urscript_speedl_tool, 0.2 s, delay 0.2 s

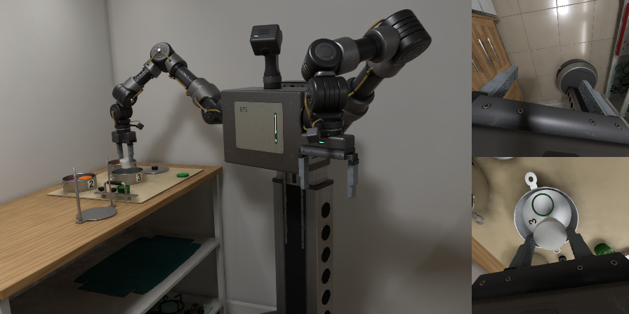R -503 400 1958, 0 100 1, 80 0 -60, 56. L 191 286 974, 0 100 0, -73 0 69, 110. Base. Camera 1368, -1 21 98, 100 4 0

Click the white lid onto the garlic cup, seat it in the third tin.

speedl(in_tool([-0.008, -0.003, 0.000, 0.02, 0.02, -0.05]), a=5) # right
rq_move(152) # right
speedl(in_tool([0.000, 0.000, 0.000, 0.00, 0.00, 0.00]), a=5) # left
rq_move(0) # left
set_base([0.000, 0.000, 0.00])
